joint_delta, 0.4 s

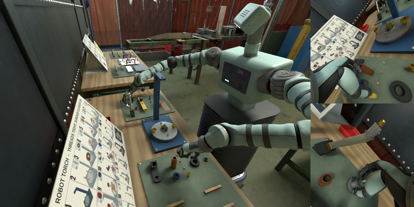R joints 62 58 -60 64 78 -48 38, 664 -362 33, 1 1 -100, 100 2 1, 34, tips 12 16 104, 20 62 105, 5 62 105. L joints 83 79 -95 113 66 -35 54, 514 242 80, 0 0 -100, -88 48 -1, 14, tips 15 -20 91, 14 -58 92, 5 -37 62. Torso joints 212. Base. Camera 781 569 624, -28 -79 -55, -95 32 1

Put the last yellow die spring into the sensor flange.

R502504501506500497504501t500499500i500500500m500500500 L535515399425727654097501t500500500i501500500m500500500 T498 B500500500
